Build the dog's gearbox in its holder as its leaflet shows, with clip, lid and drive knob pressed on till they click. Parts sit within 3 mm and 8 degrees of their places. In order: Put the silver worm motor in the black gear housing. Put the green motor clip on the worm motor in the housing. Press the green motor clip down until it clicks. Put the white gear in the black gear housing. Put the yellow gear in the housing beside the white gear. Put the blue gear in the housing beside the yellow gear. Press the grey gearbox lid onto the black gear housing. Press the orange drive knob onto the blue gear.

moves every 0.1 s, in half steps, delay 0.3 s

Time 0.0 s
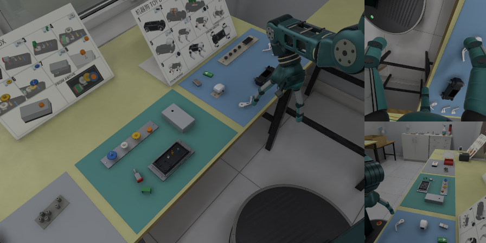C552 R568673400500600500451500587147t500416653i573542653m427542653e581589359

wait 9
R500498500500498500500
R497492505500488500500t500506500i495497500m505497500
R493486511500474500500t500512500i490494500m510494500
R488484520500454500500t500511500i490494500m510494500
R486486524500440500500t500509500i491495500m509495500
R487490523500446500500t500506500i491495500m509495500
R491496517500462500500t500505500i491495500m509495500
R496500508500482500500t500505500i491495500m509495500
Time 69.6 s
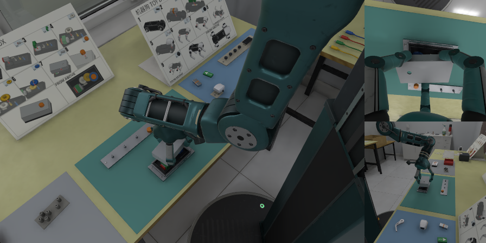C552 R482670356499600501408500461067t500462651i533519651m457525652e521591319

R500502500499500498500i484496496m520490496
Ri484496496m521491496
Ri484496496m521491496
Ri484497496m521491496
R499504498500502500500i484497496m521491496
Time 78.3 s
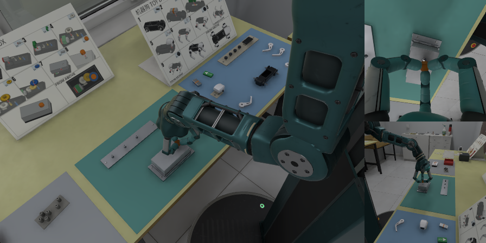C552 R484672360500600500552500414012t500484635i512507636m488507636e541590305

R499512498
R497508500
hold
hold
R502498499t500506497i488493490
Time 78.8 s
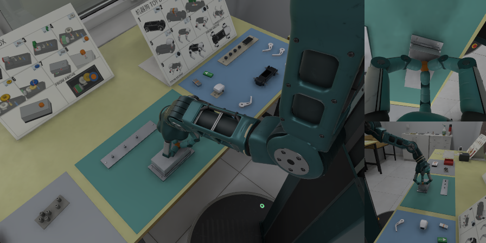C552 R484676360500600500552500414012t500484635i512507636m488507635e540590306

R502490499
R500482500
R498480501
R500486500
R500492500
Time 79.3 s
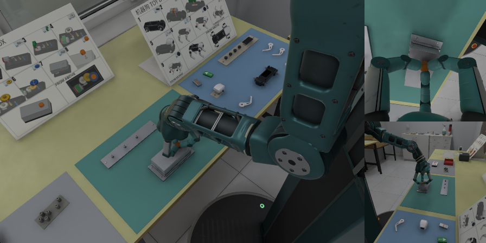C552 R484674360500600500551500414012t500484635i512507636m488507636e540590306

hold
R498498501
hold
hold
R500508500
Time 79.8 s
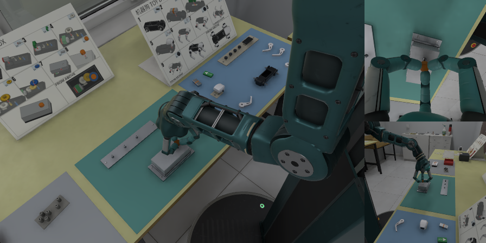C552 R484672360500600500551500414012t500484635i512507636m488507636e541590305

R500514500
R500516500
R500516500
R500514500
R500512500
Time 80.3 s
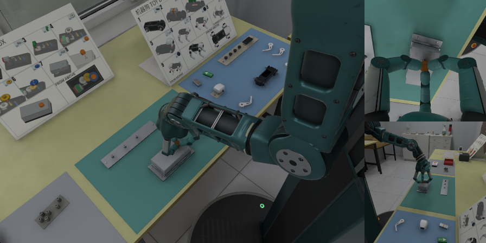C552 R484673360500600500551500414012t500484635i512507636m488507636e540590306

hold
R500504500
hold
hold
R500506500
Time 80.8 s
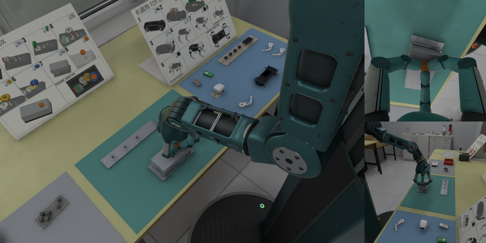C552 R484676360500600500551500414012t500484635i512507636m488507636e539590307

R500510500
R500514500
R500516500
R500514500
hold
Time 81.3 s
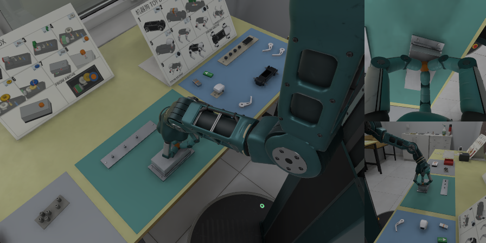C552 R484677360500600500552500414012t500484635i512507635m488507635e539590307

hold
R500508500t500505498i491494494m508495496
R500504500t500502499i497498498m503498499
R500500500t500499500i500500501m499500500
R500496500t500499500i501501500
R502482499t500498500i502501500m498501500
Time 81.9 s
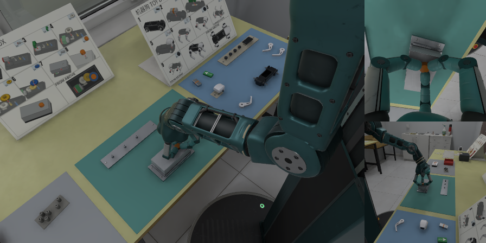C552 R484677360500600500552501414012t500484635i512507634m488507635e539590307

R503462498t500498500m498501500
R511442488t500494500i506503500m494504500
R521428481t500489501i510506501m489506501
R532432469t500491501i510506501
R530452471i507504501m493504501
